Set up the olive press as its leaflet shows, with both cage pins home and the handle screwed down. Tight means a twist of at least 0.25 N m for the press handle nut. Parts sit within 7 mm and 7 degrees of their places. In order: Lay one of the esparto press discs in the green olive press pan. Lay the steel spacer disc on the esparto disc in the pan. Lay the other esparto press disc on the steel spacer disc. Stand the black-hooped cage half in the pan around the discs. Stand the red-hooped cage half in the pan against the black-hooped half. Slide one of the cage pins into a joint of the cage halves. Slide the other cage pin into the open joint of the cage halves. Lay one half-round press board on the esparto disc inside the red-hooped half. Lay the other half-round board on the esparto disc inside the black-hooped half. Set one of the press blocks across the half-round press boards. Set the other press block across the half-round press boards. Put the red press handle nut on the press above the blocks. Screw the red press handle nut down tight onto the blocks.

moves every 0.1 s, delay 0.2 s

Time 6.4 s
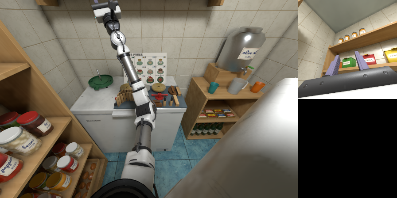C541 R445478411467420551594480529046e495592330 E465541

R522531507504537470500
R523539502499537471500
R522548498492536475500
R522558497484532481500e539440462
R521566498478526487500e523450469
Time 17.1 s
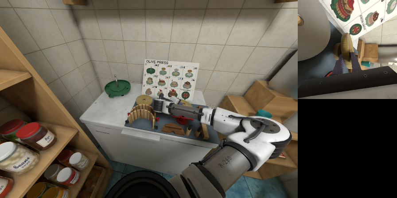C541 R554620371571549550541413528021e576564283 E492541

R499463502506500492500e495480501
R487465508504496495500e493480504
R471469515501492500500e491482508
R455477522498487503500
R444484528498484505500
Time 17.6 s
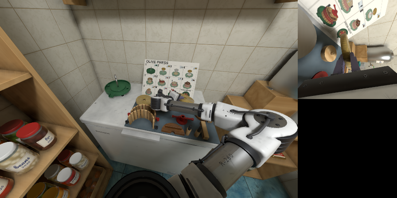C541 R552605373575536555530407521018e574557284 E492541

R439490530498482504500e484498525
R438492531499481504500e483499525
R438492531501481503500e482501525
R437492530502481503500e482504525
R437493530503481502500e480504525
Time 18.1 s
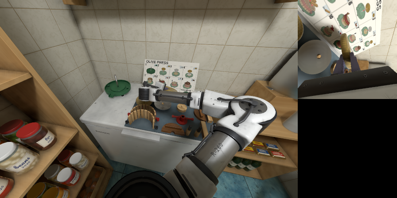C541 R522596388552543574528410533018e565554297 E492541

R437492530504481501500e480504524
R438492530506481500500e478505524
R438491530507482500500e477506524
R438491530508482499500e474507524
R438491529509482499500e473508523
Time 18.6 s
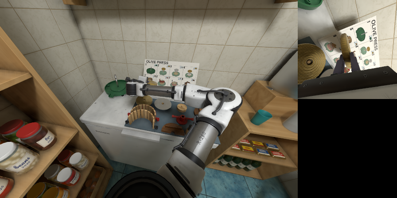C541 R493593402527540588520408535018e556556307 E492541

R438491529511483498500e471509523
R438490528512484498500e469511523
R438490528513485498500e466513523
R438491528514486498500e464516522
R442495526514487497500e464518520
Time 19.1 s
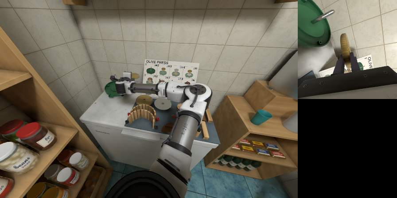C541 R459587418498522598507403522018e538561322 E492541

R448498523513489497500e466520517
R461504518511492498500e472519513
R474508512508495499500e481516508
R488507506e491512504
Re498505501
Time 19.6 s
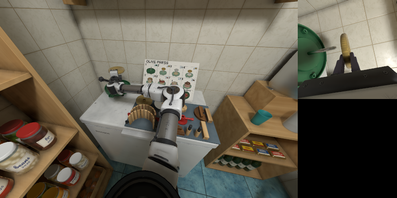C541 R434586429481503598501400503018e524568329 E492541

hold
hold
hold
R500501496499499499500
R499502492498499498500
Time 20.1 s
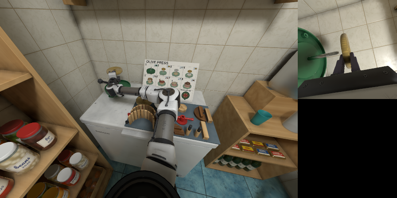C541 R431588431479500598501400500018e521571330 E492541

R499504493
R499505498
R500508500
R500510500
R500514500
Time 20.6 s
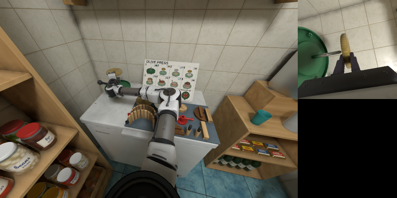C541 R431590429479502598499400502018e522571330 E492541

R500518500
R500524501497500500500e498509501
R500529501494500499500e497505501
R500532501492500498500
R500533501491500498500
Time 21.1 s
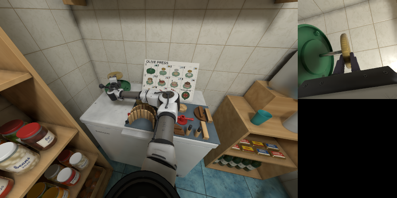C541 R431599429479505598499400505018e522575331 E492541

R500533501491500498500
R500531501492500498500
R500524500494500499500
R500516500496500499500e497500501
Re497496501
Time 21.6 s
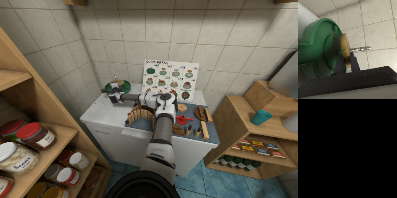C541 R431616430479520596495402519018e520579331 E492541

hold
hold
R500500500500500500520
hold
hold
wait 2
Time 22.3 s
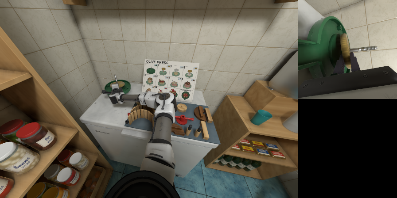C541 R431618430479523595495403522017e519579331 E492541

hold
hold
hold
R503498489
R505493478
R506480476
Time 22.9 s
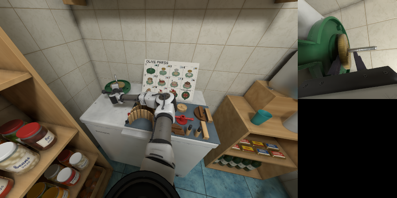C541 R431618430479522595495403522038e519579332 E492541

R507469481499501500491
R522470480496501500500e525470489
R539478475493502499500
R552489470492503499500
R555496468491504500500e547477471
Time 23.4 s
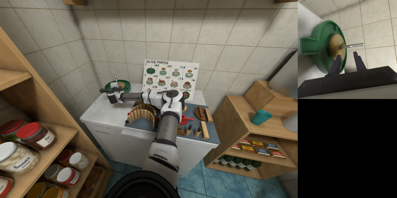C541 R435608419480524595495403524038e528571328 E492541

R557502468491504499500e546478467
R557503467491503499500e544478463
R557505467490504499500e542479460
R557505467490504500500e538479457
R557505467491504499500
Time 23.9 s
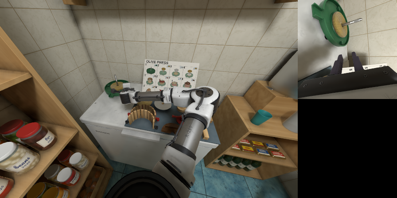C541 R466606401486540591495408539029e555557309 E492541

R557505466491504499500e537494451
R557504466491504499500e535497448
R557505467491505499500e534501445
R557505467491505499500e528500444
R556506467491505499500
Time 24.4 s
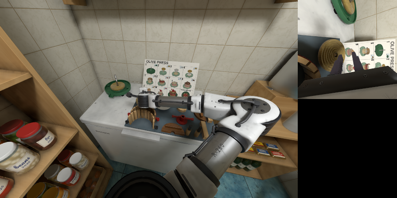C541 R491608386492552585497415552029e570553289 E492541

R554508468492504499500e517497444
R549510471492504499500e515506450
R536513479494503499500
R524514487496502499500
R511510493
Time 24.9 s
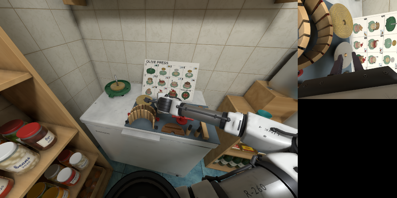C541 R518611369499564577500423564029e581553261 E492541

hold
hold
hold
hold
R501511500500501500500
R501521500
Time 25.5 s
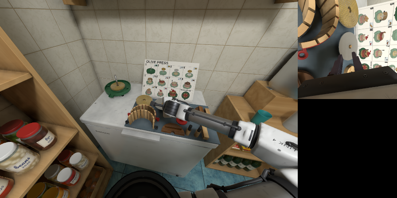C541 R525615365501567574501426567029e582554255 E492541

R500524504
R500520508
R500515510
R500512511
R500509510
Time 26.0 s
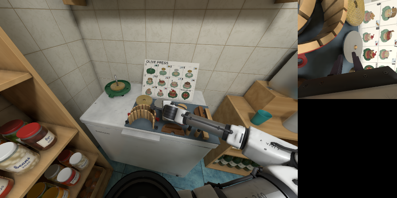C541 R525625368502567574501426567029e583563259 E492541

R500507510
R500500508504500500500
R500492506508500500500
R501489504510500500500
R500489505511500500500
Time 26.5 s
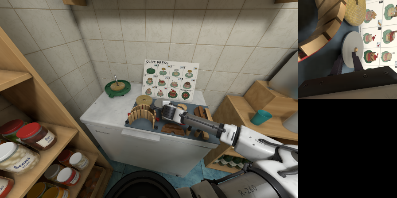C541 R525627372502564577501423564029e583566263 E492541

R500492507511500500500e503521493
R501494508509501500500
R501496507506501500471
hold
hold
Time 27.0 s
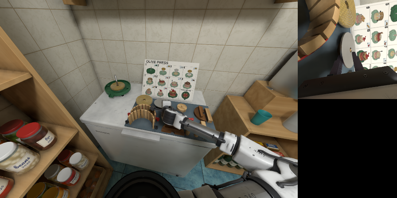C541 R525623375502551586501414551029e585576259 E492541

R500499501
hold
hold
hold
hold
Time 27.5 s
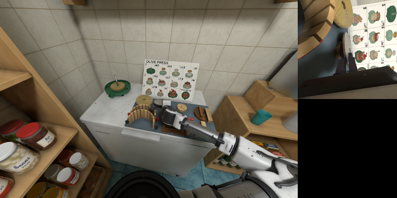C541 R525621376502548587501412548008e585578259 E492541

hold
hold
R500492499501500500500
R500479500506499500500
R500469499508499500500
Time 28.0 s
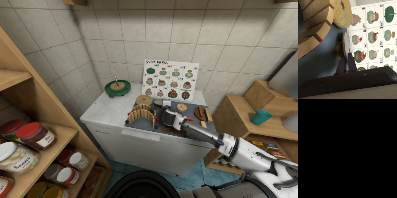C541 R525621376502547588502412547007e585579258 E492541

R499461500510500499500
R498454500507500499500
R496449501504500500500e499467499
R488443504503498500500e496458506
R476444508504496501500e493465515
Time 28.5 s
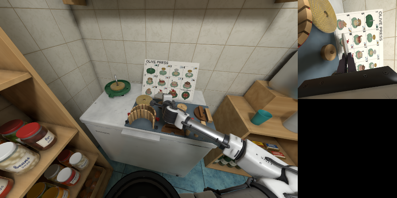C541 R525600376502536593501407536005e585572255 E492541

R461455514505494501500e492478528
R449469517506492502500e489493541
R441485519507491502500e487507550
R439495519507491502500
R438503519507491502500
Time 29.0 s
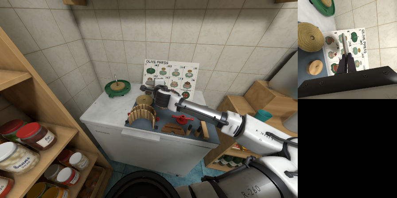C541 R507582382493530595500405530005e582562265 E492541

R438506519508491502500
R438507519508492501500e472528553
R438507519509492501500e468526550
R438507520509492502500e466525546
R440508521509492502500
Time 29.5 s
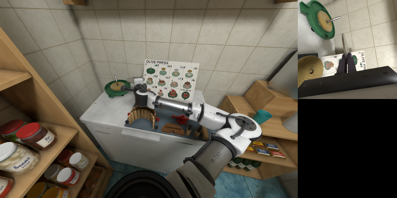C541 R476584392478519596498402519005e571573293 E492541

R442507525508493502500
R445506530508494501500
R450506537507495501500e457518532
R457505543506496501500e457514528
R469503547505498501500e460510523
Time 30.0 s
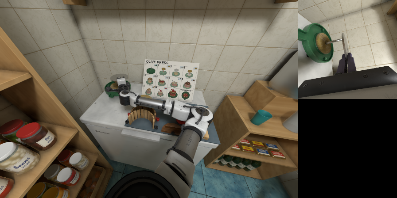C541 R444588408465504594500400504005e548586318 E492541

R479502547e465507518
R489500540e473502513
R494499529
R499498516
hold
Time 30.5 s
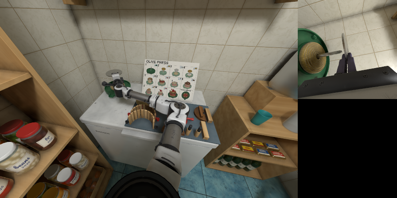C541 R432590429463501593500400501005e531588327 E492541

hold
hold
hold
R500499500502500501500
hold
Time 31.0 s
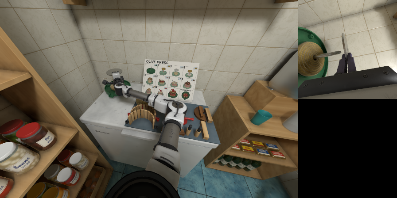C541 R433590430463501593500400501005e531588327 E492541

hold
hold
Re501484501
Re500472502
Re499466502
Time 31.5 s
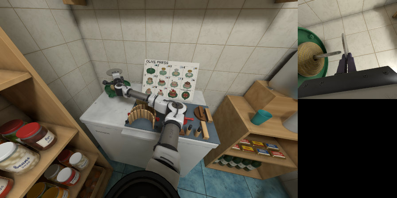C541 R433590430463500593501400500005e531589327 E492541

Re497466501
R501499500501500500500e494466501
Re493468500
hold
hold
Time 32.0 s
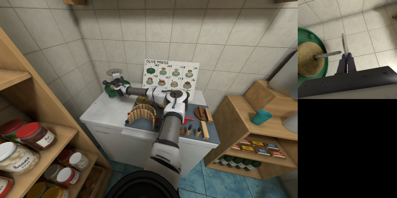C541 R433590430463500593500400500005e529572328 E492541

hold
hold
hold
R500501499
R500505499
R500509499
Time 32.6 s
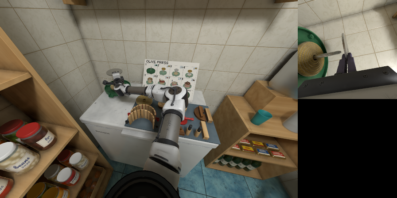C541 R433590430463500593500400500005e528568328 E492541

R500510500
R500513500
R500516499500499500500
R500520499498499499500
R500523501494500498500e496497501
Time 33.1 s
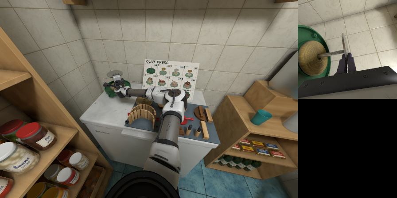C541 R432595430463500593500400500005e528571328 E492541

R500523501493500497500e494494502
R500523500493500497500
R500525500493500497500
R500524500494500498500
R500517500495500498500
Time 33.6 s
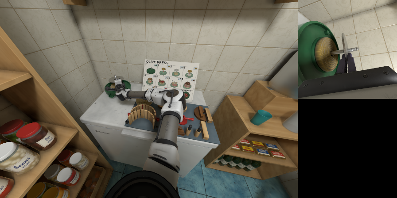C541 R432608430463513592495401512005e526572329 E492541

R500512500497500499500
R500504500
hold
hold
hold
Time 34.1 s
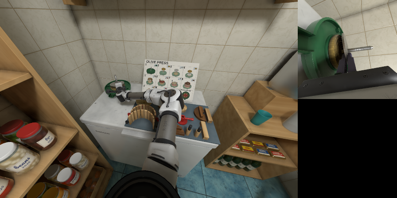C541 R432616430463520591493402519005e525572329 E492541

R500499500500500499519
hold
R500500500500501500500
hold
hold
hold
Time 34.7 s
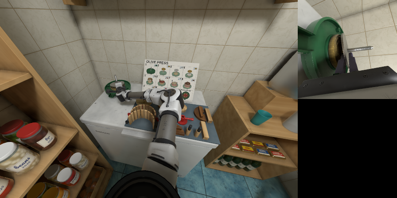C541 R432616430464521591492402520024e524572330 E492541

hold
hold
R504497489
R509492478
R511481476e518480491
R510472480498501500522e513468490
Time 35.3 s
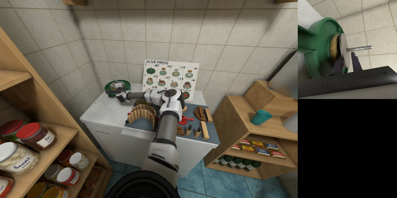C541 R433615428464521591493402520024e525572329 E492541

R517473478490506502500e509454487
R528483472480513503500e512453483
R537496466475520503500e516471484
R540505463474524503500e516488488
R541512461475527502500e514502493
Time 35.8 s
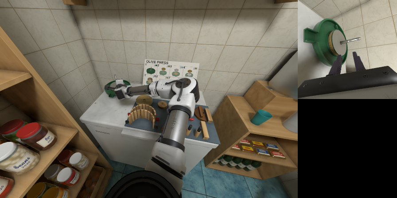C541 R445604413477539589501409540046e535552321 E492541

R542512460478529501500e508501496
R543512459481532500500e501496498
R542510460484533498500e495494501
R540510461488533496500e493500504
R538509464491531495500
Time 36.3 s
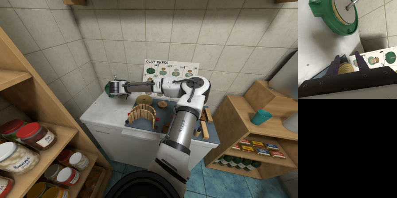C541 R464609395513567573528426562046e539552319 E492541

R531507470494526495500
R523504478496520495500
R513502487498512497500
hold
hold
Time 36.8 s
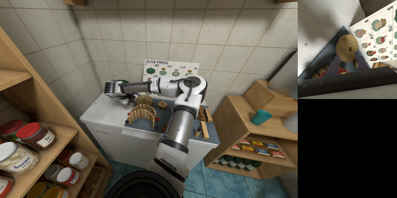C541 R479612380546572552548431554046e537551320 E492541

hold
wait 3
R500501500
hold
hold
hold
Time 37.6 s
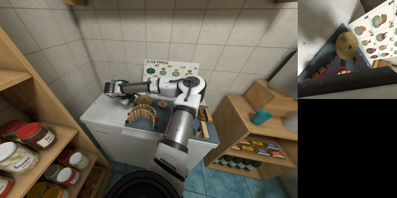C541 R480613379547572551549431553046e536552320 E492541

R498506500
R497511500
R497517500
R500518501e498507503
R503519503e500507502
R506519506e501509502
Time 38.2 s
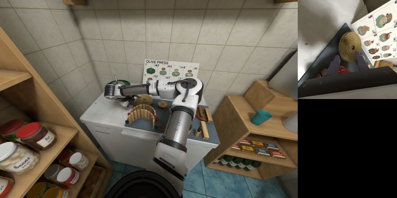C541 R479618379547572551549431553046e535554322 E492541

R507516508e503508501
R507512508
R507509507
R506508506501500499500
R505501505503500497500
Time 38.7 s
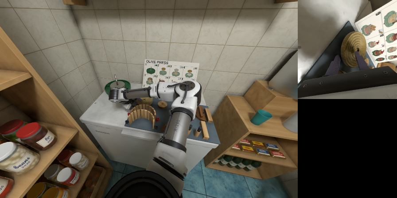C541 R482625382547572551549431553046e536558322 E492541

R503492504506500495500
R503488503508500493500
R503489503509500492500
R503492504508500493500
R505493505506500494500
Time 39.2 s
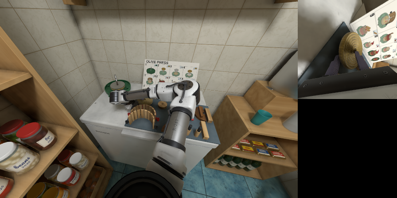C541 R484624384553564556543423547047e535557323 E492541

R505496505
R504498503502500499500
R503500503501500500460
R503500502501500499460
R503500502500501499460
